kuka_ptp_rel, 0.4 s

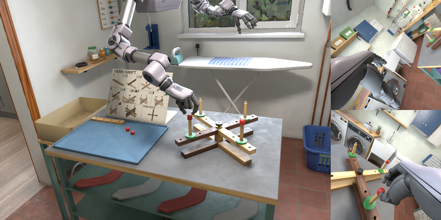R joints 1 39 82 65 -42 -29, 498 -478 216, 16 13 -98, 96 22 19, 27, tips 14 26 125, 22 68 125, 5 68 125, -11 40 66, -27 38 59. L joints -32 61 139 13 -36 27, 419 317 436, 42 2 -91, -80 47 -36, 96, tips 15 12 123, 26 -105 124, 5 -106 125, -16 -106 122, -40 -102 103. Torso joints 730. Base. Camera 1068 -1347 691, -57 71 -41, 80 60 -7

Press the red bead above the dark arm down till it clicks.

R: PTP_REL {A1 -1.01, A2 1.13, A3 -0.07, A4 4.67, A5 2.48, A6 -2.48}
R: GRIP(26.6)
